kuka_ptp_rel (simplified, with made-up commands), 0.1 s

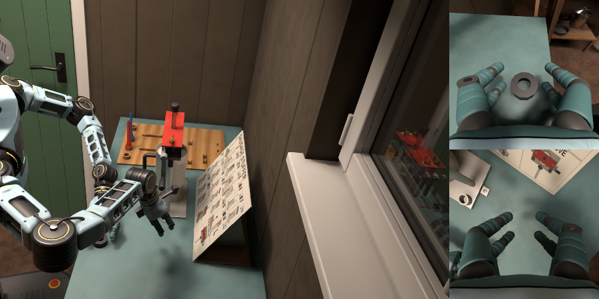R joints 92 66 -95 114 -102 70 -55, 506 -250 909, 33 9 -94, 26 -97 0, 34, tips 19 -25 131, 19 25 131, -19 25 131, -19 -25 131. L joints 63 21 -100 98 -70 22 -146, 323 -171 814, -19 -86 -47, -98 21 0, 62, tips 19 40 131, 19 -39 131, -19 -40 131, -19 39 131. Torso joints 647. Base. Camera 263 -1161 1870, 34 75 -57, 94 -33 13

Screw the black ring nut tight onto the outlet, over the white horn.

R: GRIP(34.4)
L: GRIP(62.2)
